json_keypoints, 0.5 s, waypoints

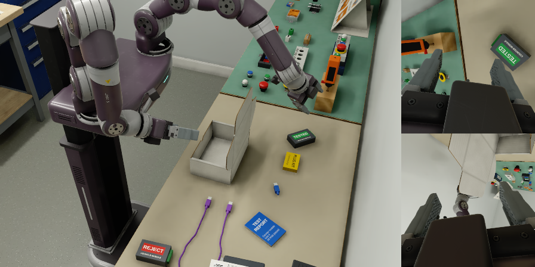R 307 -152 287, 59 63 -51, -81 44 -39, 94. L 620 259 191, 37 52 -77, -30 -72 -63, 78. Base. Camera 664 -953 1059, -27 70 -66, 94 35 0
{"right": {"points": [236.7, -227.6, 348.5, 353.5, -177.6, 309.4, 261.4, -127.1, 265.2]}, "left": {"points": [575.2, 197.0, 283.1, 605.4, 224.3, 160.1, 634.7, 294.5, 221.9]}, "base": [0.0, 0.0, 0.000]}

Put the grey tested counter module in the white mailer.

{"right": {"points": [236.3, -227.6, 348.4, 353.0, -177.6, 309.5, 261.0, -127.1, 265.2]}, "left": {"points": [562.5, 190.8, 252.9, 605.1, 197.7, 130.7, 586.4, 286.2, 168.4]}}
